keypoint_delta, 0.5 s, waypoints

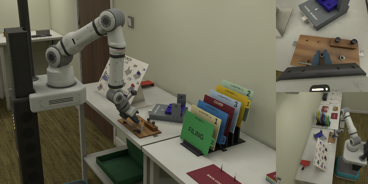R -10 815 1798, 46 79 42, 67 0 -74, 13. Base. Camera 850, 0 34 94, 100 0 0

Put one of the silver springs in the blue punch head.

R538442532512505481503503486 B500500500
